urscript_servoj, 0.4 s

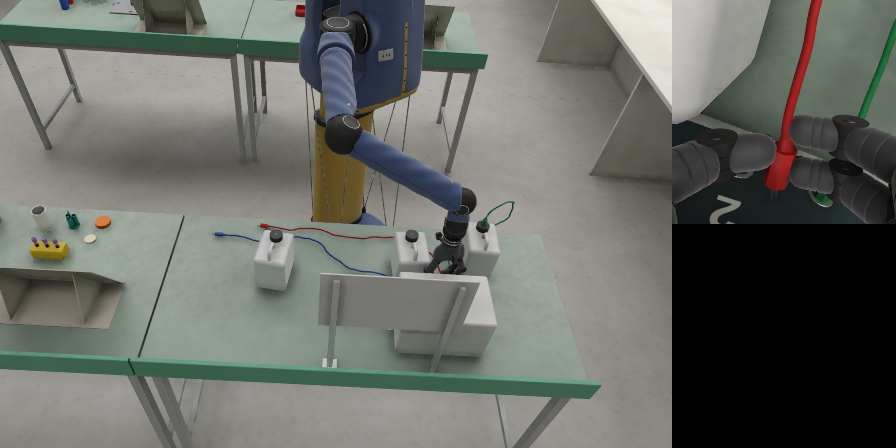R joints 89 37 -111 80 -67 -2 62, 887 -316 104, 7 -4 -100, 31 95 -1, 7, tips 0 -17 158, 15 12 160, -15 14 160. Torso joints 932. Base. Camera 1556 -1356 1577, -54 43 -73, 58 81 5
servoj([1.5585, 0.6444, -1.9364, 1.4039, -1.1735, -0.0345, 1.0848])
rq_move(243)
set_thumb([0.000, -0.017, 0.158])
set_index([0.015, 0.012, 0.160])
set_middle([-0.015, 0.014, 0.160])
set_torso([0.932])
set_base([0.000, 0.000, 0.0000])

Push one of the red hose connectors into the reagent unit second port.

servoj([1.5073, 0.6675, -1.9135, 1.3929, -1.1534, -0.0701, 1.2131])
rq_move(255)
set_thumb([0.000, 0.003, 0.146])
set_index([0.015, -0.005, 0.151])
set_middle([-0.015, -0.004, 0.150])
set_base([0.000, 0.000, 0.0001])
